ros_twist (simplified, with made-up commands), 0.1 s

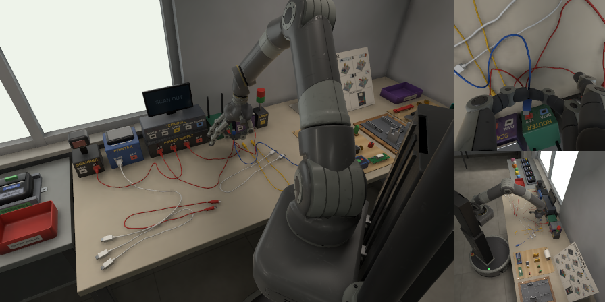R 475 -431 87, 11 8 -99, 84 53 14, 0, tips 0 -13 158, 30 94 177, 0 7 160, -30 100 174. Base. Camera 54 460 816, 35 -69 -63, -90 -44 -2

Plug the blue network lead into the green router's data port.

twist: {linear: {x: 0.137, y: -0.024, z: -0.124}, angular: {x: -0.02, y: -0.02, z: 0.92}}
gripper: {position: 0.000}
thumb: {thumb_x: 0.000, thumb_y: 0.000, thumb_z: 0.000}
index: {index_x: 0.000, index_y: 0.000, index_z: 0.000}
middle: {middle_x: 0.000, middle_y: 0.000, middle_z: 0.000}
ring: {ring_x: 0.000, ring_y: 0.000, ring_z: 0.000}
cmd_vel: {linear: {x: 0.000, y: 0.000}, angular: {z: 0.00}}
